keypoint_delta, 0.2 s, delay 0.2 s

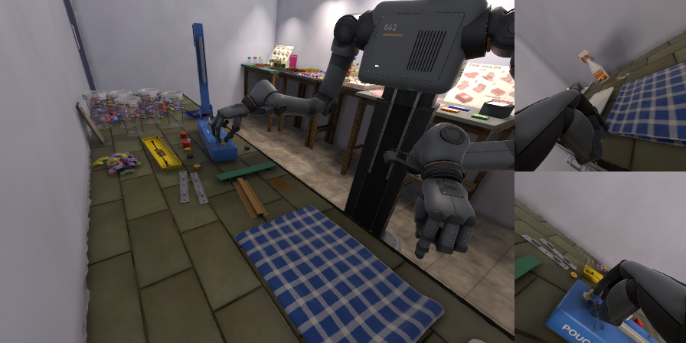R -111 320 790, -33 94 -12, -86 -35 -36, 15, tips 17 32 123, 25 63 125, 6 63 124, -13 40 67. L 318 323 293, -10 94 -32, 31 34 89, 0, tips 24 -44 81, 24 -47 124, 6 -44 75, -13 -41 67. Base. Camera 395, 2 50 87, 100 -4 0

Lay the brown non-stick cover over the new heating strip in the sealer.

R502465491506502501498499498t500497501i500502500m500502500r500500499 L500500500t500500500i500501500m500500501r500500500 B500500500
